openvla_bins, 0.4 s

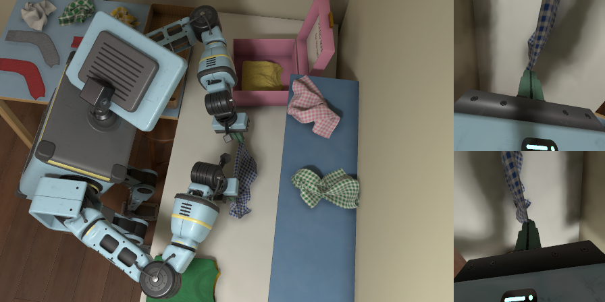R 15 148 1519, 34 39 86, 93 -3 -36, 2. L 45 -41 1625, 33 51 79, -93 3 38, 2. Base. Camera 2399, -1 -44 -90

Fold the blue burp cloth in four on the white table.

98 137 154 130 122 131 0 99 136 154 129 123 131 0 128 128 128
